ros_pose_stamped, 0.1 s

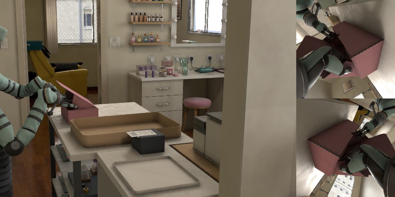R 526 -115 97, 92 -2 -39, 3 100 0, 2, tips 13 27 104, 20 39 105, 4 43 103. L 521 98 96, 92 7 -39, -7 100 -1, 2, tips 11 -27 104, 17 -40 105, 3 -43 104. Base. Camera 211 -2218 567, 32 93 -20, 95 -32 1
right_pose: {position: {x: 0.5256, y: -0.1148, z: 0.0970}, orientation: {x: 0.011, y: 0.835, z: -0.006, w: 0.551}}
right_gripper: {position: 0.0020}
right_thumb: {thumb_x: 0.0128, thumb_y: 0.0267, thumb_z: 0.1043}
right_index: {index_x: 0.0205, index_y: 0.0394, index_z: 0.1046}
right_middle: {middle_x: 0.0037, middle_y: 0.0432, middle_z: 0.1033}
left_pose: {position: {x: 0.5214, y: 0.0981, z: 0.0964}, orientation: {x: -0.033, y: 0.833, z: 0.019, w: 0.552}}
left_gripper: {position: 0.0019}
left_thumb: {thumb_x: 0.0108, thumb_y: -0.0272, thumb_z: 0.1044}
left_index: {index_x: 0.0173, index_y: -0.0403, index_z: 0.1048}
left_middle: {middle_x: 0.0035, middle_y: -0.0430, middle_z: 0.1035}
base: {forward: 0.0000, left: 0.0000, turn_left: 0.000}

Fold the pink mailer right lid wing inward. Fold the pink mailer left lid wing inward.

right_pose: {position: {x: 0.5257, y: -0.1150, z: 0.0968}, orientation: {x: 0.011, y: 0.835, z: -0.007, w: 0.550}}
right_gripper: {position: 0.0082}
right_thumb: {thumb_x: 0.0128, thumb_y: 0.0232, thumb_z: 0.1043}
right_index: {index_x: 0.0215, index_y: 0.0457, index_z: 0.1057}
right_middle: {middle_x: 0.0037, middle_y: 0.0477, middle_z: 0.1038}
left_pose: {position: {x: 0.5218, y: 0.0978, z: 0.0963}, orientation: {x: -0.032, y: 0.833, z: 0.019, w: 0.552}}
left_gripper: {position: 0.0084}
left_thumb: {thumb_x: 0.0118, thumb_y: -0.0247, thumb_z: 0.1033}
left_index: {index_x: 0.0173, index_y: -0.0484, index_z: 0.1048}
left_middle: {middle_x: 0.0035, middle_y: -0.0490, middle_z: 0.1035}
